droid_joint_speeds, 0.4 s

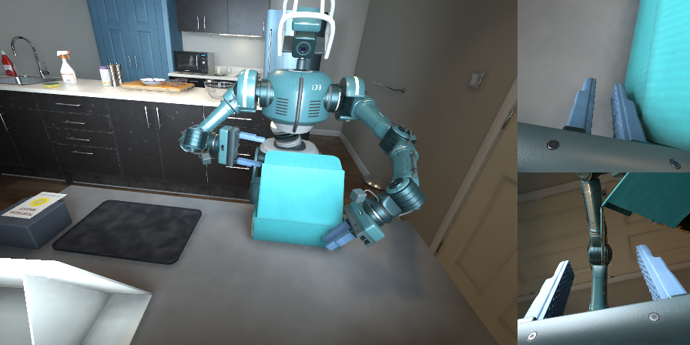R joints 23 44 -16 108 122 -59 29, 450 -126 207, 17 98 -6, 1 -6 -100, 68. L joints 74 19 -75 42 114 -70 -76, 630 80 51, 3 -67 -74, -100 -3 -2, 18. Torso joints 337. Base. Camera 1108 -85 477, -89 -5 -46, -8 99 5

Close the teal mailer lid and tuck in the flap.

[1.14, 0.01, -0.35, -0.32, -0.23, -1.07, -0.31, 0.38, 0.00, 0.00, 0.00, 0.01, 0.00, 0.00, 0.00, 0.83, 0.000, 0.000, 0.000, 0.000]
